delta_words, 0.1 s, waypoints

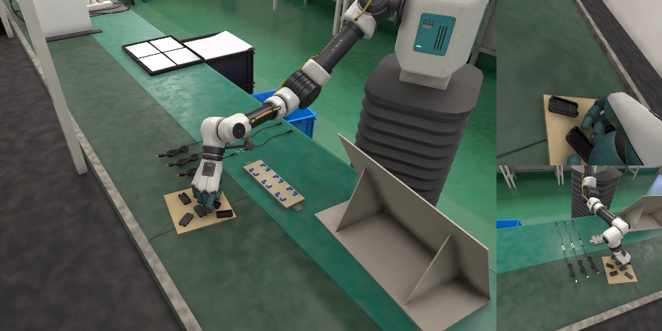R -104 809 850, 0 100 -4, -23 -4 -97, 21, tips 18 21 107, 17 71 108, 6 43 74, -10 41 66, -21 39 59. Base. Camera 810, 0 61 79, 100 1 0

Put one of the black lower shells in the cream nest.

R right 1 down 5 tipleft 1t499501499i500500500m500500500l500500500 B500500500
